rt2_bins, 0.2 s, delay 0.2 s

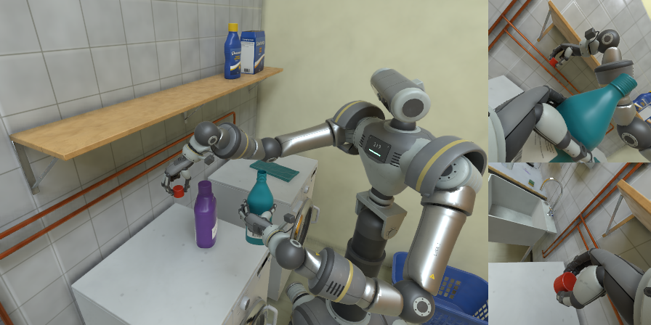R 721 -149 421, 0 -2 -100, 100 -5 0, 28, tips 12 18 104, 19 58 105, 5 59 105, -8 36 47, -19 35 43. L 496 -39 393, -47 -88 0, -88 47 1, 78, tips 12 10 103, 16 -82 106, 3 -79 106, -11 -79 103, -24 -78 91. Camera 788 597 910, -31 -83 -47, -94 34 3

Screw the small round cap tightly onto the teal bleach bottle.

0 104 108 143 129 128 136 214 128 128 128 128 128 128 128 127 128 128 128 128 128 128 128 123 107 128 128 128 129 57 128 128 128 128 128 128 128 128 128 128 128 128 128 128 128
